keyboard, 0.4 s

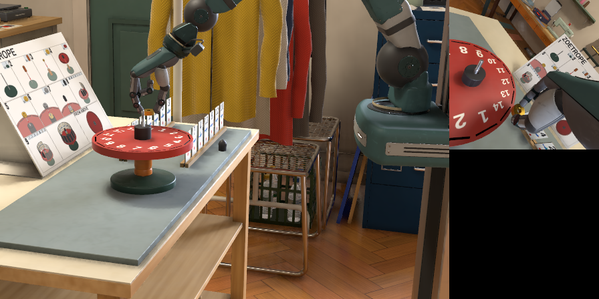R -160 387 1627, 0 100 1, -100 0 -5, 10, tips 15 30 124, 15 65 125, 6 44 64. Camera 541, 1 28 96, 100 -2 0

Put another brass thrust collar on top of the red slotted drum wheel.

> a1 r41 s78 q8 x10
